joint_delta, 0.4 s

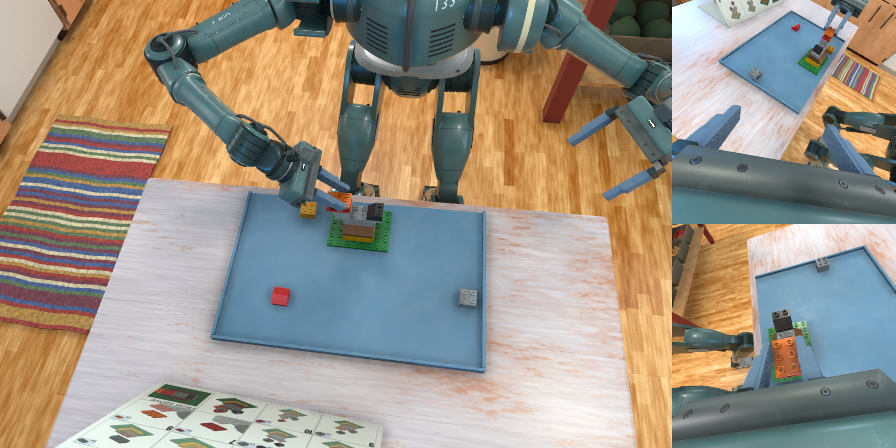R joints 82 53 -81 104 -60 59 -49, 451 -90 892, -2 74 -67, 100 3 -1, 31. L joints 12 60 28 111 -70 100 -35, 380 348 977, 33 -69 -64, -90 -44 1, 110. Torso joints 263. Base. Camera 974 49 1735, -48 -14 -87, -18 98 -6

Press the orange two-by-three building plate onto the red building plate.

R496502498503495494502470
